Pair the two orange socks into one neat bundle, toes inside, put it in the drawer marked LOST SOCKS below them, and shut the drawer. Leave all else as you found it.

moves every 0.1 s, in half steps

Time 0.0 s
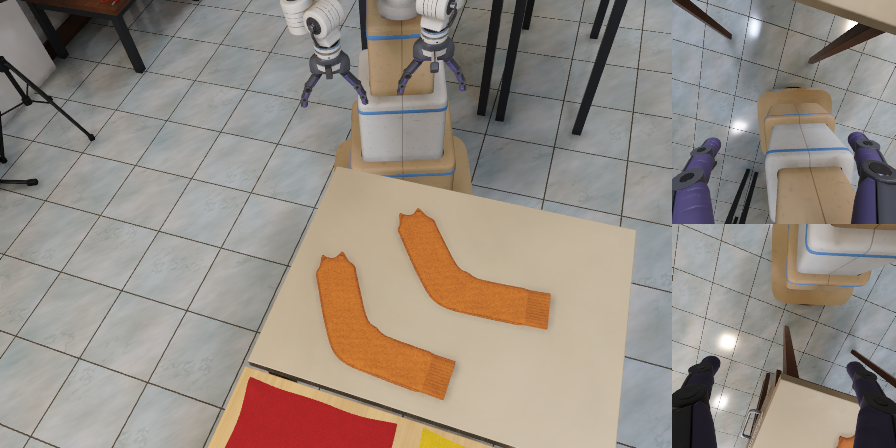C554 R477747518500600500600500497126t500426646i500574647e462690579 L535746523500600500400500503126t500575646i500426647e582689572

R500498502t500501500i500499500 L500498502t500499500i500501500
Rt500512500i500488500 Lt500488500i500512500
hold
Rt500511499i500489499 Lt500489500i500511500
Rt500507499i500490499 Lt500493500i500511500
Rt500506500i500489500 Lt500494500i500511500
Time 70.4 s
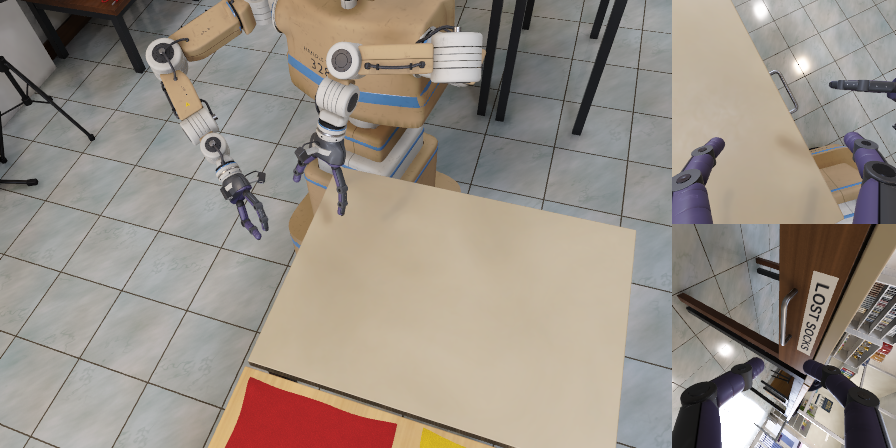C554 R428789455546542422548414483039t500472646i500528647e370736556 L468752452474593473429500570124t500570646i500430647e540678468

hold
hold
hold
hold
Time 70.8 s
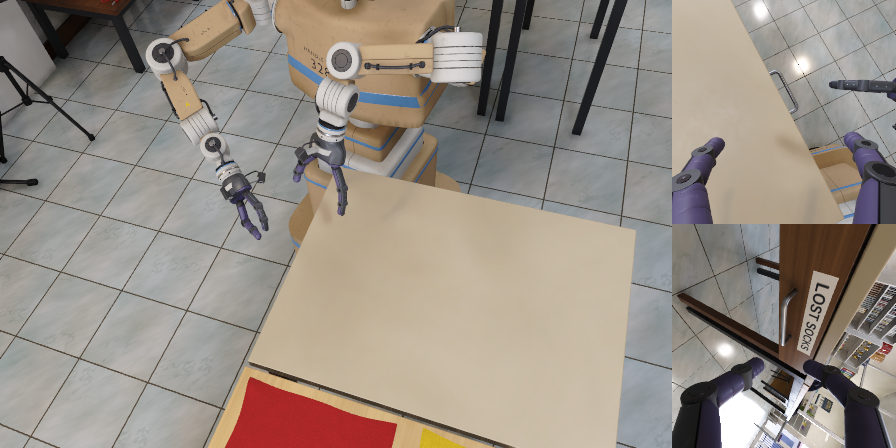C554 R428789455546542422548414483039t500472646i500528647e370736556 L468752452474593473429500570124t500570646i500430647e540678468

done
